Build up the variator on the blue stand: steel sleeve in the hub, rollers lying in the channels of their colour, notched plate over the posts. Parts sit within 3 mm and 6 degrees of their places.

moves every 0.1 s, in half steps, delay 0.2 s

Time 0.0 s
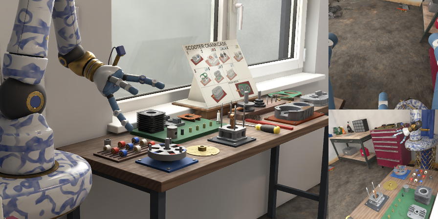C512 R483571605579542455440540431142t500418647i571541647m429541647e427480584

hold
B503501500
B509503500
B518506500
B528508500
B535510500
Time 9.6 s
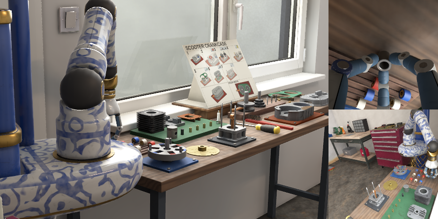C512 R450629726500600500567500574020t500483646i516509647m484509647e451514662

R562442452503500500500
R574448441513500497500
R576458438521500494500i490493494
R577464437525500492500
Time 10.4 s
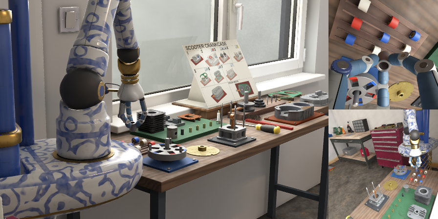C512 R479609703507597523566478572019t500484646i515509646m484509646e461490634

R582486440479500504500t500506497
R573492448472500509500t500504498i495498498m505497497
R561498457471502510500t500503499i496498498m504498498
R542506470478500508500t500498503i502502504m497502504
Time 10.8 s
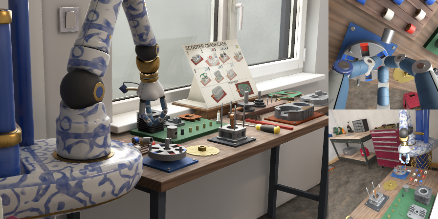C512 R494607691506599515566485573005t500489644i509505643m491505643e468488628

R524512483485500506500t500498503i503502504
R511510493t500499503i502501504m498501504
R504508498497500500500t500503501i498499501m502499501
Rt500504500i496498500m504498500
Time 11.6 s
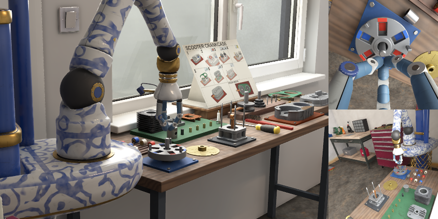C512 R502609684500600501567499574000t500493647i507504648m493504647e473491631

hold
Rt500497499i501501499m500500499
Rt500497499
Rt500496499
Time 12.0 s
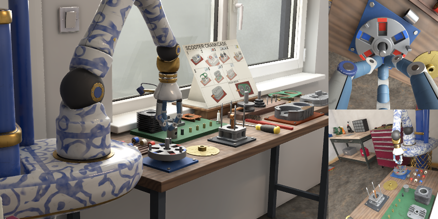C512 R502609684500600501567499574006t500489646i509505647m491505647e473491631

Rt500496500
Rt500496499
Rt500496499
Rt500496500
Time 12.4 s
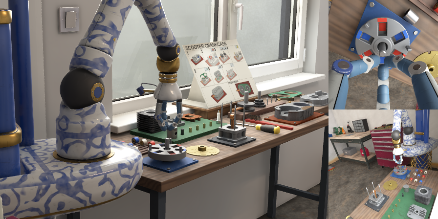C512 R502609684500600501567499574008t500484645i509505646m492504646e473491631

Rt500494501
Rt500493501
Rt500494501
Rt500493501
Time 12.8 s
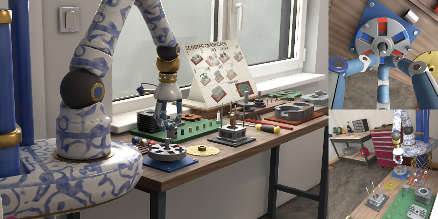C512 R502609684500600501567499574012t500477646i509505646m492504646e473491631

R499496504t500493501
R496492512t500493500
R488496531501500498500t500494500
R481506549504500495500t500493500
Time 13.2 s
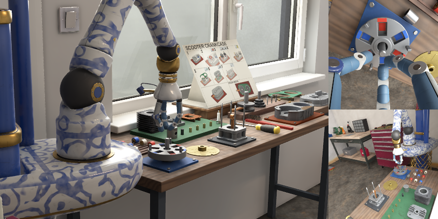C512 R502608686500600501567499574018t500469647i509505646m492504646e473491631

R479516558507500495500t500493500
R479524555507500495500t500493500
R478532552505500497500t500493500
R481540549505500497500t500493500
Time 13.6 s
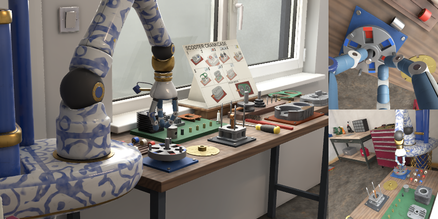C512 R498611697503600504567495574023t500461647i509505646m492504646e471495638

R484548539507500495500
R489554530508500493500t500497500
R492546516507500495500
R495532509505500497500
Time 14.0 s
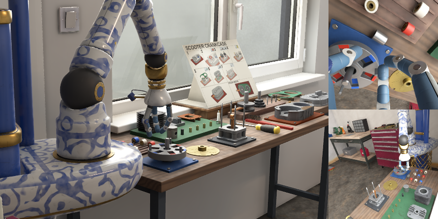C512 R495620705506600507567490574028t500454647i509505646m492504646e471502647

R499518502504500495500
R501510498
R500504500
hold
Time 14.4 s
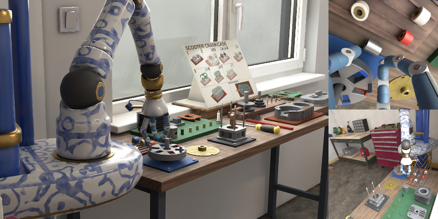C512 R494626707509599510566486574028t500454647i509505646m492504646e469504650

hold
R500508500500514500500
R501518498499526502500
R501524498500520500500
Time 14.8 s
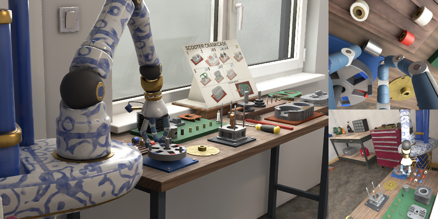C512 R494627707510599510567486573028t500454647i509505646m492504646e469504650

R498524499
R498522499
R500516500
R500510500
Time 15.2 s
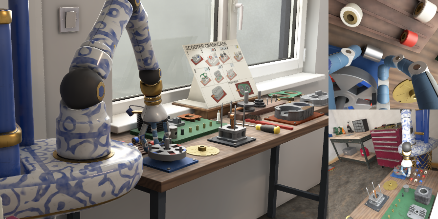C512 R494632707511599509575486565028t500454647i509505646m492504646e468507653

R500506500
R500504500
hold
hold
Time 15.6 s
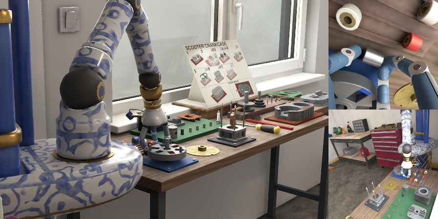C512 R494634707511599509575486565028t500454647i509505646m492504646e468508654

hold
Rt500509500i496498499m503499499
hold
Rt500509500i497498499
Rt500508500
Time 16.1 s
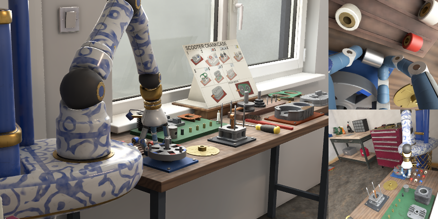C512 R494634707511599509575486565022t500460647i507504646m493504646e469508654

Rt500508500
Rt500509499
Rt500510498i498498499
Rt500511498i496496498m503496499
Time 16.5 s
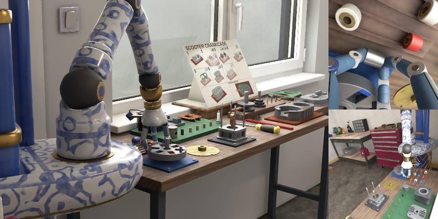C512 R494634707511599509575486565018t500467647i507505646m493505646e468508654

Rt500511497i495493497m504494497
Ri495491496m504491497
Rt500508497i495490495m505490495
Rt500506497
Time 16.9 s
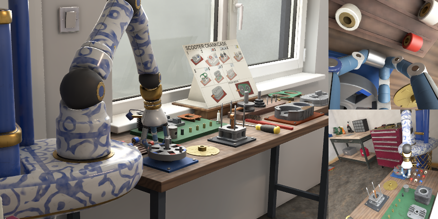C512 R494634707511599509575486565016t500469647i506506647m493506647e468508654

R500498500
R500492500500496500500
R502482501500492500500
R505472504500482500500
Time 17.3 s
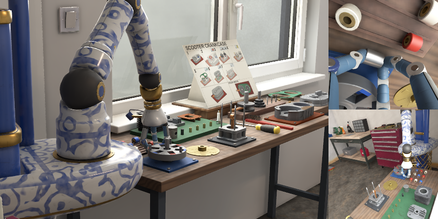C512 R494633707511599509574486566016t500467646i507503646m493503646e469508654

R509466508500470500500
R513466513500466503500
R517470517500466503500
R522476523500464500500
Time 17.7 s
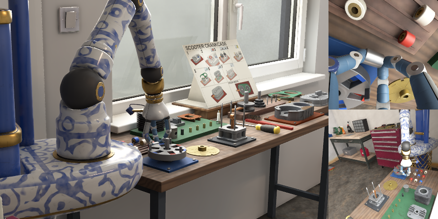C512 R496626709507599511558486580016t500467646i507503646m493503646e472505650

R524482525500464500500
R527490527500464500500
R529498528500464500500
R526506529500466500500
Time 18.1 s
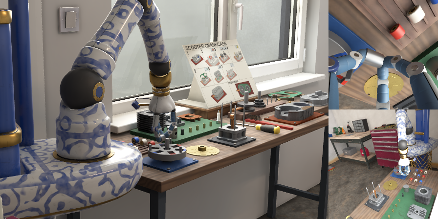C512 R502623715505599513534487593016t500467646i507503646m493503646e479507648

R524512527502466501500
R522520523503464500500
R519526521503464500500
R514532514500466500500
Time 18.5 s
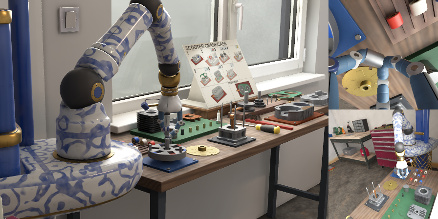C512 R506626720501599513512486598016t500467646i507503646m493503646e486514650

R511534509500468500500
R506528505500476500500
R503520503500488500500
R499510502501496498500
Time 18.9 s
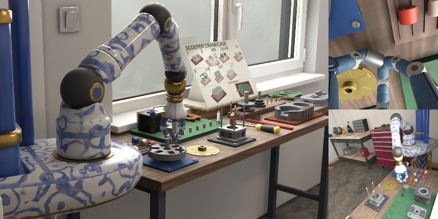C512 R509633722498599513488487598016t500467646i507503646m493503646e492522652

hold
hold
hold
Rt500491500i504502500m496502500
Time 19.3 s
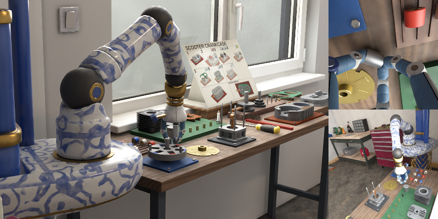C512 R508634723498599513487487598016t500467646i507503646m493503646e492523652

hold
Rt500490501
Rt500490500i504503500m496503500
Rt500495500
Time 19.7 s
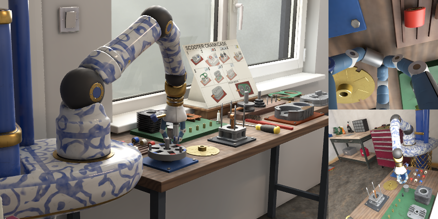C512 R508634722498599513487487598028t500457647i510505646m490505646e492523652

Rt500499500i501501501m499502501
Rt500502500
Ri500500501
hold
hold
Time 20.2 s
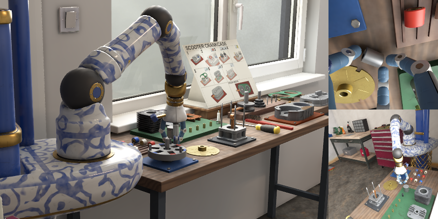C512 R508634722498599513487487598033t500454647i512506647m488507647e492523652

R501490498
R501482498
R500484497500502500500
R500492500500508500500
R500494500496518499500
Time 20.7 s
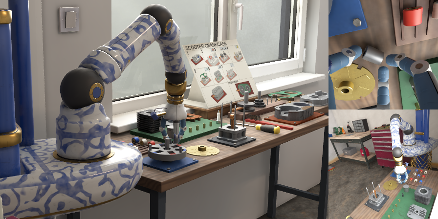C512 R509631722499599513489487598033t500455647i512506647m488507647e492521651

R500494500494528498500
R500494500493534497500
R500494500493538497500
R500494500493538497500
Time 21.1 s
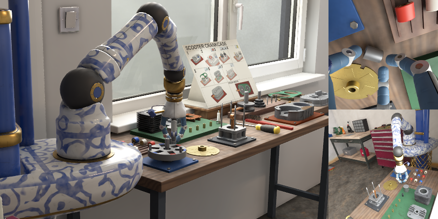C512 R509630722503600509510491599033t500455647i512506647m488507647e488520653

R500496500493538497500
R500496500493538497500
R501496498493538497500
R504494498493538497500
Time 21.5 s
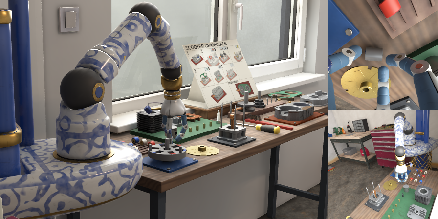C512 R509629722506600503535495594033t500455647i512506647m488507647e482521657

R504496498493538497500
R503496500493538497500
R503496500493538497500
R503498497493538497500
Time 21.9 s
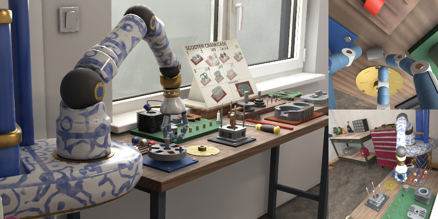C512 R510628722508600496560498580033t500455647i512506647m488507647e479523660

R503498497493538497500
R504498498493538497500
R507498498493538497500
R504498498493538497500
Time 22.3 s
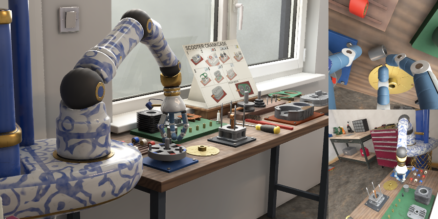C512 R511628721508599488580500560033t500455647i512506647m488507647e477527663

R504500498493536497500
R506500499493536497500
R505502497493538497500
R504502498494536498500
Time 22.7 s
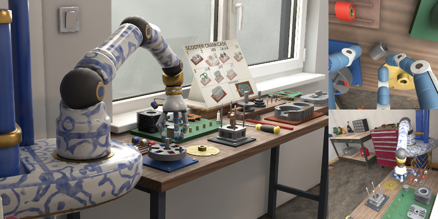C512 R512628720506598479595501531033t500455647i512506647m488507647e476532666

R504502498494532498500
R504504498496522499500
R501504498498512499500
R501502498498506499500
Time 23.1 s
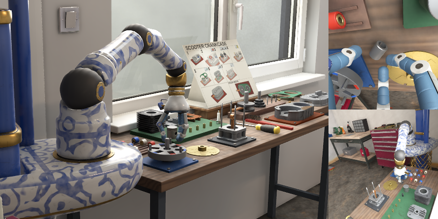C512 R512628720503597475599500512033t500455647i512506647m488507647e477538667

hold
hold
hold
R500510503500496500500
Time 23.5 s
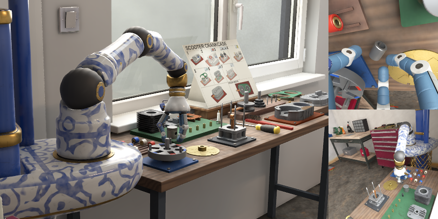C512 R512629720503597474600500509033t500455647i512506647m488507647e477539668

R501522506500494500500
R499526504
R500524500
R500516500
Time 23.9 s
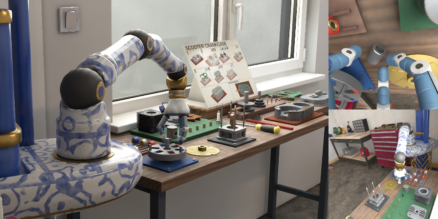C512 R512633720503597474599500512033t500455647i512506647m488507647e477542669

R500510500
R500506500
hold
hold
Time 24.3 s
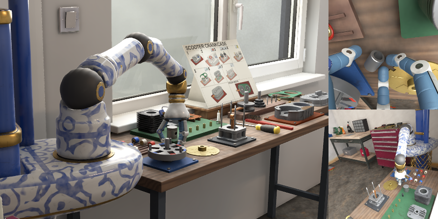C512 R512635720503597474599500512033t500455647i512506647m488507647e477544669

hold
Rt500509500i495498499m504497499
hold
Rt500509500i495498499m504497499
Rt500508500i496498499m504498499
Rt500507500
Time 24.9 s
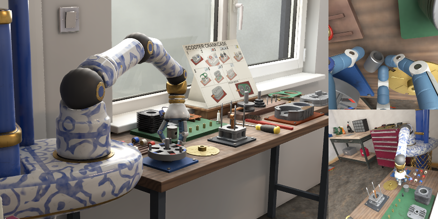C512 R513635720503597474599500512022t500462647i508505646m491505646e477544669

hold
Rt500506499
Rt500508499i497497499
Rt500510498i496496498
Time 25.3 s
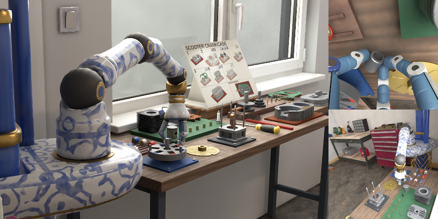C512 R513635720503597474599500512017t500468647i507505646m493505646e477544669

Rt500510498i495494497m503497499
Rt500510497i494492496m504495498
Rt500508497i495490495m505493497
Rt500506497i496490495m506492495
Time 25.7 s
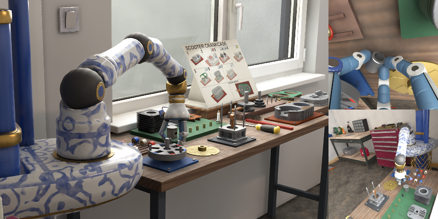C512 R513635720503597474599500512015t500470647i506505647m493505647e477544669

R500496500503498503500
R500490500507498503500
R500488500518496507500
R500488500526492509500
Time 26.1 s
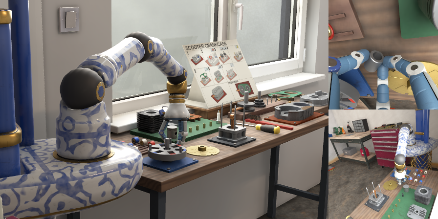C512 R512635720502597477599501513015t500467647i507502646m494503646e478541668

R500488500532490511500
R499488502534490512500
R500488503534490512500
R500490503534490512500
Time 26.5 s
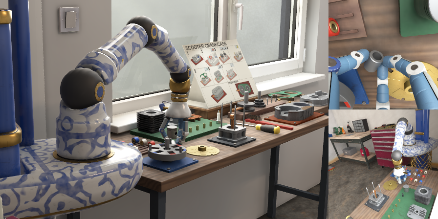C512 R512633721496600499598504520015t500467647i507502646m494502645e482527661

R500494503534490512500
R499494504534490512500
R501496506534490512500
R501498506536490513500
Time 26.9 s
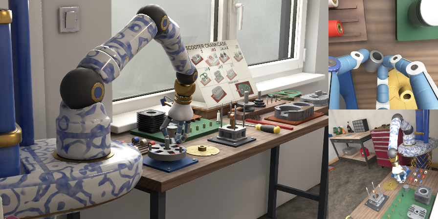C512 R512631723487596523595506529015t500467647i507502646m494502645e491521651

R499500507534490515500
R499500507533490514500
R501500506534490512500
R501502506536490513500
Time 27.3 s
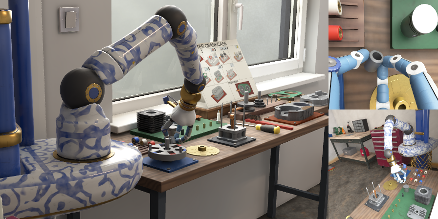C512 R511631725475585547592506539015t500467647i507502646m494502645e505524640

R501504506536488513500
R501506506536488513500
R501506506534490512500
R501508506531492512500
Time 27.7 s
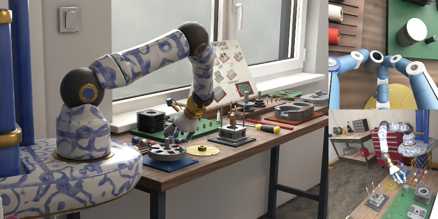C512 R511631727463568564588503548015t500467647i507502646m494502645e520537626

R500510503524494509500
R502508501513496506500
R500504500
R499502502502500501500
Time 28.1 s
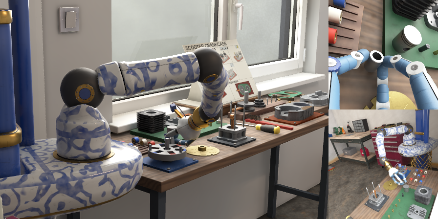C512 R511633728457556571586500551015t500467647i507502646m494502645e526550618

hold
R498500499
hold
Rt500491500i504502500m496502500
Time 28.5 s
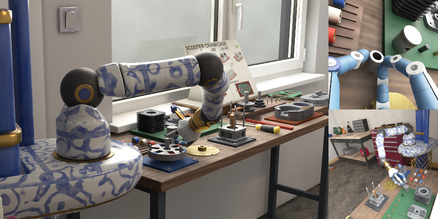C512 R510633728457556571586500551015t500467647i507502646m494502645e526551618

hold
Rt500490500
Rt500492500i504503501m496503501
Rt500497500i502503501
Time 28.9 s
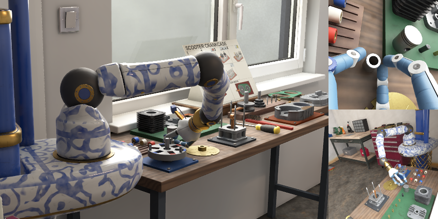C512 R510633728457556571586500551026t500459647i510504646m490504645e526551618

Rt500500499m499502501
Rt500502500
hold
Rt500501500
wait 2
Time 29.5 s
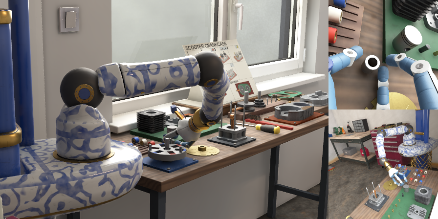C512 R510633728457556571586500551030t500457647i512506646m488506646e526551618

R498488499t500515500i512508500m487508500
R497478497
R495470496497498497500
R494470498494496495500i505503500m495503500
R496474499489492488500
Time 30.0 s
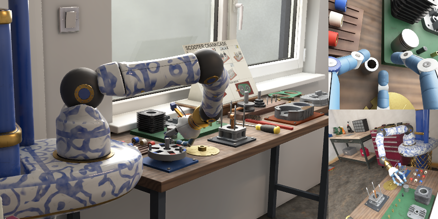C512 R510628728458557570585500552039t500472647i523514646m477514646e526547618

R499482502482488481500
R499486502479486478500
R496486502476486478500
R497486500476486478500
